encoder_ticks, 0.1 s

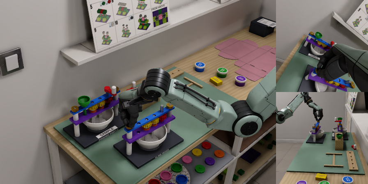R joints -38 28 97 -36 -106 53, 611 275 181, 0 1 -100, 86 -52 0, 5, tips 20 44 149, 30 67 149, 8 68 150, -13 48 80. Torso joints 724. Base. Camera 115 1134 1000, 39 -72 -57, -87 -49 3
1620,2364,3153,1644,843,2652,5,20,44,149,30,67,149,8,68,150,-13,48,80,724,0,0,2048

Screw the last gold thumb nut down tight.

1615,2368,3151,1630,829,2662,7,20,44,149,31,72,151,8,69,150,-13,48,80,723,0,0,2048
